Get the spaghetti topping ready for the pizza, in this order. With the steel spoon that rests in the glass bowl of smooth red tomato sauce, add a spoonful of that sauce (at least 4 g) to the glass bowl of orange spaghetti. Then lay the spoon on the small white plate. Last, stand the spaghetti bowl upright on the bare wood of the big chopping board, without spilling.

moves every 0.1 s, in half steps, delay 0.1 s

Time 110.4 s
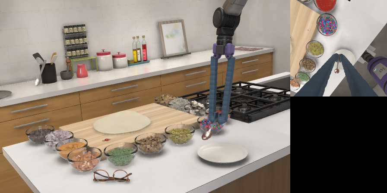C515 R572625594488598482586502449005e621445546

R536570493
R524564494501498497500
R515550495
R509534496
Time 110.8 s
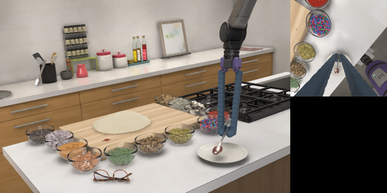C515 R577639593490598482587500451005e619450554

R504520498
R502508499
hold
hold
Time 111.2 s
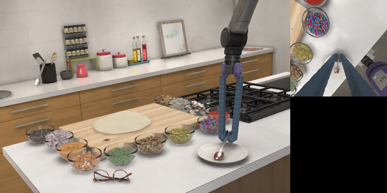C515 R578642593489598482587500451005e618451556

hold
hold
hold
hold
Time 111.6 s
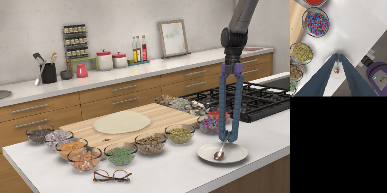C515 R578642593490598482587500451005e618451555

hold
hold
R499498498500500500520
hold
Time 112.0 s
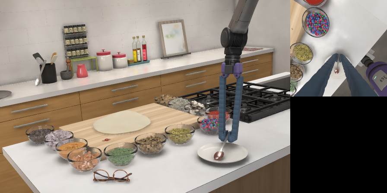C515 R578642593490598482587500451006e618451555

hold
R502496499
hold
R502486499
